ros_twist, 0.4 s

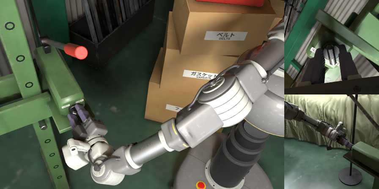R 490 445 873, 88 -46 -10, 26 66 -70, 28. Camera 82 814 1606, 30 -57 -76, -84 -54 7

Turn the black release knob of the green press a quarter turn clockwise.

twist: {linear: {x: 0.000, y: 0.001, z: 0.001}, angular: {x: 0.00, y: 0.00, z: 0.00}}
gripper: {position: 0.000}
